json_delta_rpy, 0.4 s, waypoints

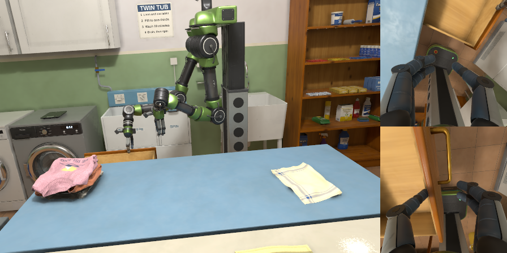R 565 34 815, 5 1 -100, 2 -100 -1, 53, tips 0 -37 145, 12 33 146, -12 33 146. L 351 232 982, 5 -15 -99, 32 -94 16, 33, tips 0 25 146, 12 -24 146, -12 -24 146. Base. Camera 242 1660 1458, -4 -95 -31, -100 6 -6

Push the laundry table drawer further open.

{"right": {"position": {"x": 0.0, "y": -14.3, "z": -1.6}, "rotation": {"roll": -0.4, "pitch": 0.1, "yaw": 0.0}, "grip": 0.37, "thumb": {"thumb_x": 0.0, "thumb_y": 6.0, "thumb_z": 0.0}, "index": {"index_x": 0.0, "index_y": 0.1, "index_z": -0.1}, "middle": {"middle_x": 0.0, "middle_y": 0.1, "middle_z": -0.1}}, "left": {"position": {"x": 0.1, "y": -0.3, "z": 0.1}, "thumb": {"thumb_x": 0.0, "thumb_y": -0.1, "thumb_z": 0.0}, "index": {"index_x": 0.0, "index_y": -0.1, "index_z": -0.1}, "middle": {"middle_x": 0.0, "middle_y": -0.1, "middle_z": -0.1}}, "base": {"forward": 0.0, "left": -0.1, "turn_left": 0.0}}
